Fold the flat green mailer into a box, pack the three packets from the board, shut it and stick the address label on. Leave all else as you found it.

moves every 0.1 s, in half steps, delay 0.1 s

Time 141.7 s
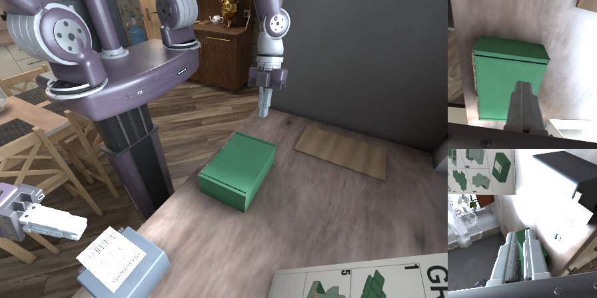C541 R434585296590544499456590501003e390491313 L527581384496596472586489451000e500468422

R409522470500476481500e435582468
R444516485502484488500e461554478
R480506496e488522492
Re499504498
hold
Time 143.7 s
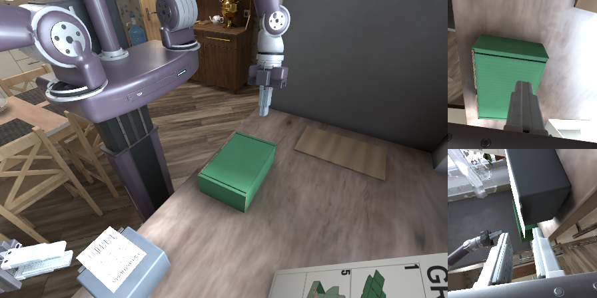C541 R422602294594514531486599495029e380531302 L527580384496596473587490451000e499467422

R548506521
R531500514501502498500
hold
hold
R497498503500500500471
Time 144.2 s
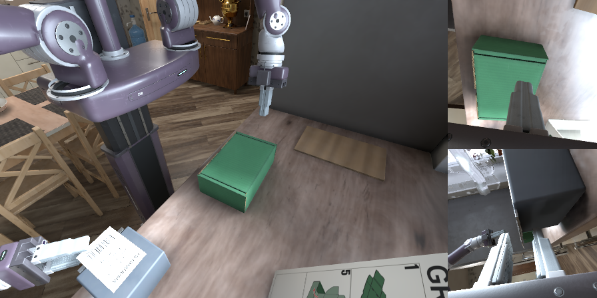C541 R431604297594510534491600497029e385534300 L528580384496596473587490451000e500467422

hold
hold
hold
hold
R501504502499500502500
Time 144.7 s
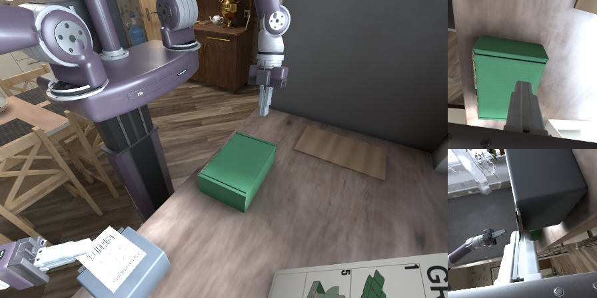C541 R431604297594508534492600497000e385535300 L527580384496596473587490451000e500467422

hold
hold
R496482505496500499500
R489462509495500494500
R477442514494500492500
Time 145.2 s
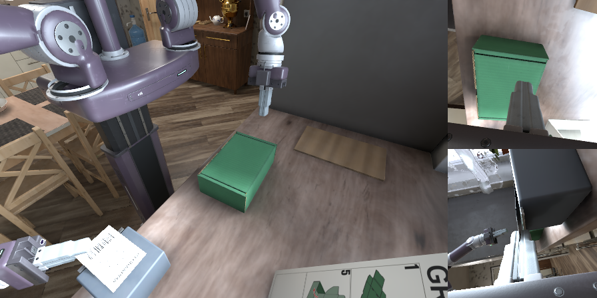C541 R431602298594507534494600495000e385534300 L527580384496596473587490451000e500467422

R471434520495500494500
R472434529498500499500
R485440537503498503500
R523458547505498506500
R564480559506498506500
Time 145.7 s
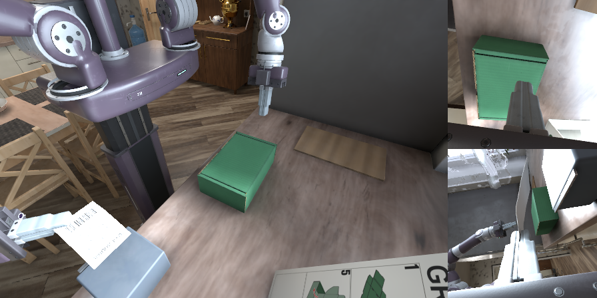C541 R426587304594506533495600494000e380519303 L527580384496596473587490451000e500467422

R586492566506498506500
R590494567506498508500
R590494567506500508500
R590496569506500508500
R588496569504500507500
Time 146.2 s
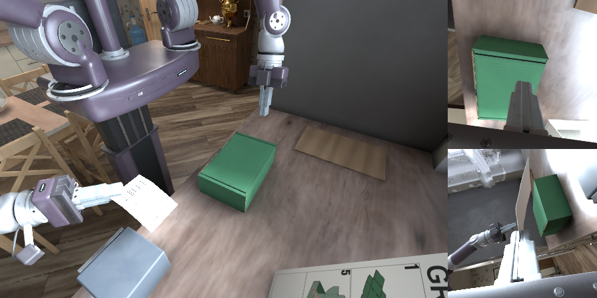C541 R448585320593511534489599500000e392510303 L527580384496596473587490451000e500467422

R588494569504500507500
R590494569506500508500
R592496570506500508500
R590496569506500508500
R588496569506500508500
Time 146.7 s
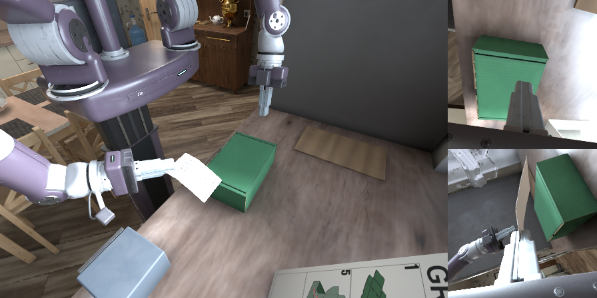C541 R472584337592516535482598505000e416508304 L527580384496596473587490451000e499467422

R588496569506500508500
R588496569504502507500
R588496569504502507500
R583494565505502506500
R552496543503500503500
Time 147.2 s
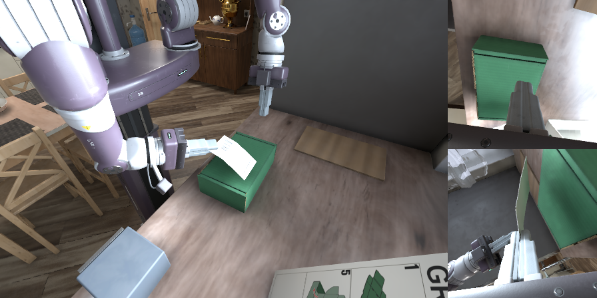C541 R496583354591520537475596509000e450505318 L527580384496596473587490451000e499467422

R518496518
hold
hold
hold
hold
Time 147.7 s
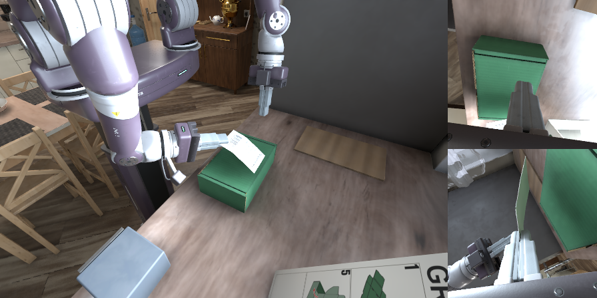C541 R500583358591521537474596510000e458504325 L527580384496596473587490451000e499467422

R501500502
R501498502
hold
hold
hold
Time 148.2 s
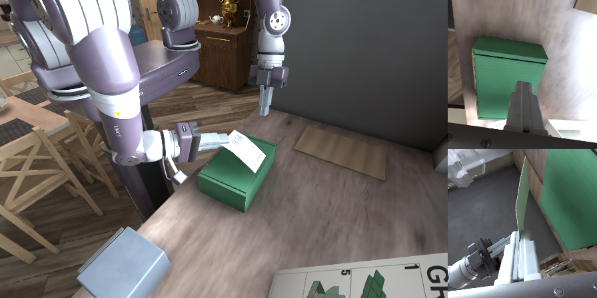C541 R501583358591521537474596510000e458504326 L528580384496596473587490451000e499467422

R491524510 L488510459
R482548519 L480524414
R478558516 L476530392
R482552511 L477530391
R483542509 L474534400
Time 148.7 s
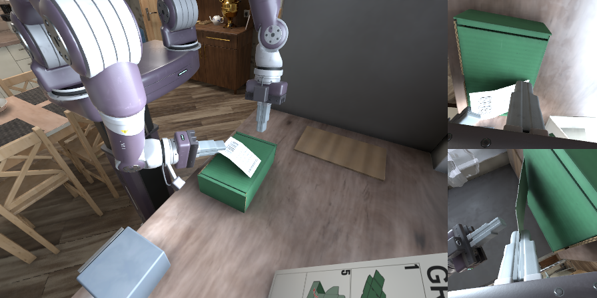C541 R498591360591521537474596510000e459513325 L524584370496596474587490451000e499471412

R482530511 L472542412499500498500
R489516509 L473552431500500494500
L475560446503498489500
L482550469503498490500
L493532489500498492500
